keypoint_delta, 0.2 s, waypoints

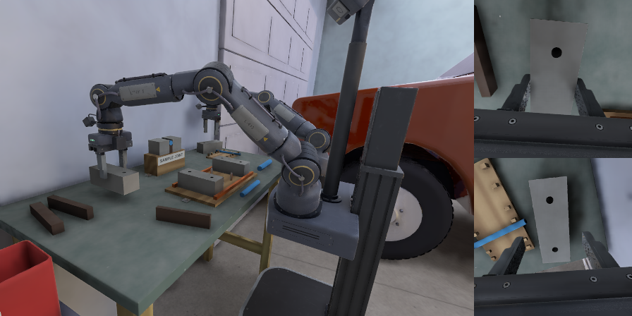R -136 232 1347, 0 100 0, -74 0 67, 78. L -362 262 685, 0 100 0, 45 0 89, 56. Base. Camera 1167, 2 27 96, 100 -7 0

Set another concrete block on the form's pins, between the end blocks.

R500500500500501501500501501 L555445526496501491505501511 B500501500
